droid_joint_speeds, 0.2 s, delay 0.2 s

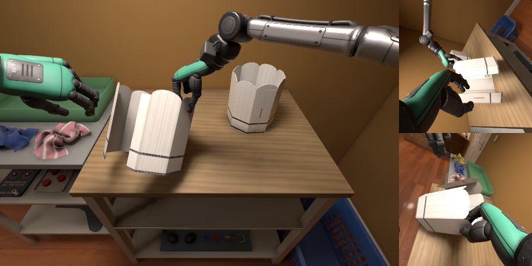R joints 108 22 -103 73 121 -53 -20, 567 30 1018, -10 3 -99, 43 90 -2, 0, tips 16 42 124, 24 53 125, 9 52 125, -10 42 56, -22 41 51. L joints 7 147 -9 126 18 23 58, 462 251 1086, 52 12 -85, -23 97 0, 31, tips 15 -24 125, 24 -70 125, 6 -70 126, -10 -40 66, -22 -39 60. Torso joints 259. Base. Head 0 36. Camera 135 0 1319, 74 0 -67, 0 -100 0

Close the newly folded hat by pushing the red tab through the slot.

[0.00, 0.09, 0.05, 0.13, -0.21, 0.08, -0.45, 1.00, 0.000, 0.000, 0.000, 0.000, 0.000, 0.000, -0.003, -0.006, -0.006, -0.001, 0.006, -0.001, 0.000, 0.000, 0.000, 0.00, 0.00, 0.00, 0.00, 0.00, 0.00, 0.00, 0.67, 0.000, 0.000, 0.000, 0.000, 0.000, 0.000, 0.000, 0.000, 0.000, 0.000, 0.000, 0.000, 0.000, 0.000, 0.000, 0.000, 0.000, 0.000, 0.00, 0.00, 0.00]
